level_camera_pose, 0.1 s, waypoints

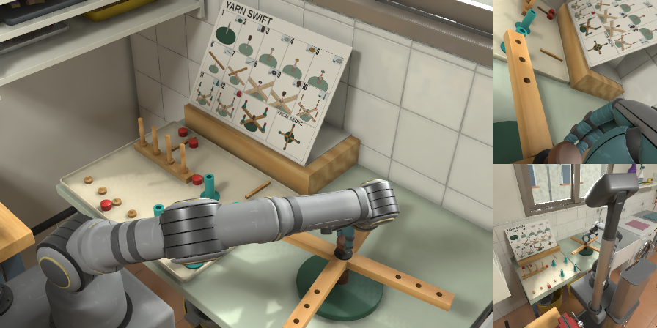R 191 854 868, 0 100 0, -7 0 100, 27, tips 13 19 105, 18 58 105, 3 58 105. Base. Camera 991, 0 61 79, 100 0 0
R548714467500600500493500600027t500500500i500500500m500500500 B500500500

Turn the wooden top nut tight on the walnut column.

R548713467500600500550500587013t501512497i499491498m500498500 B500500499
